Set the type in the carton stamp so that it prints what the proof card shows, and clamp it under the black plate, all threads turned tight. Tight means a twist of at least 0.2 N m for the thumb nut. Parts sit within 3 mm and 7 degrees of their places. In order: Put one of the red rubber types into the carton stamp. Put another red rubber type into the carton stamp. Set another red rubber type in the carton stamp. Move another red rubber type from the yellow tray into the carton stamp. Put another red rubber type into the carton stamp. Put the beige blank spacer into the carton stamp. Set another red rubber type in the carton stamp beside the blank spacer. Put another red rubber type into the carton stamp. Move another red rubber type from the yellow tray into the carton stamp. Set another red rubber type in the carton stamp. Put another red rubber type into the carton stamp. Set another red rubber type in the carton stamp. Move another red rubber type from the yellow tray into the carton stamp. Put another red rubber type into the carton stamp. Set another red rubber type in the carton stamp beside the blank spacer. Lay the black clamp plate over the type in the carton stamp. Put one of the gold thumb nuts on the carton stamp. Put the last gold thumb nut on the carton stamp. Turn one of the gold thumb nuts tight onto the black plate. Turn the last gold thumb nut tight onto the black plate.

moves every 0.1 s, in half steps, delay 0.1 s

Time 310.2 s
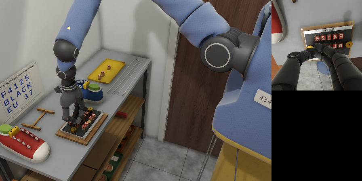C538 R435698446500600500545500589000t500494675i515502676m485503676e480529505

R531496559500408500500t500508496i500497498m500496498
R531496559500408500500t500504498i500499500m500499500
R530498557500410500500t500501499i500502501m500502501
R530498555502412499500t500498500i500504501m500503501e512472482
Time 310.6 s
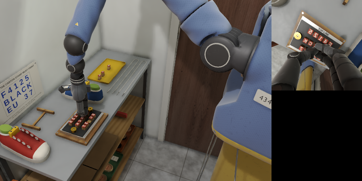C538 R441698458500600500479500598000t500494676i515503676m485503676e486520503

R526498552502420499500m500503501e508476482
R520498541500436500500i500503501e506486489
R516502530500452500500t500501500i500501501
R512504519500472500500t500501499m500501500
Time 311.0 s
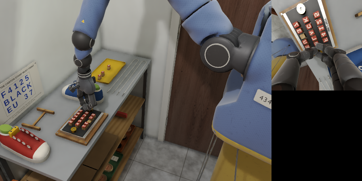C538 R446698469500600500429500571000t500492676i515506677m485506677e490513499

R507504508500486500500m500499500
R505502502m500499500
Rt500501500i500499500
Rt500502500
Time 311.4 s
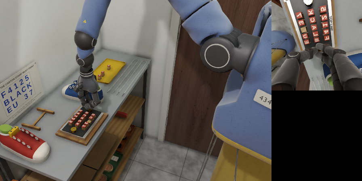C538 R448699471500600500420500560000t500492675i515506678m485506677e490513499

hold
R503498501500498500500
R503508501500494500500
R503516501
R499514498500534500500
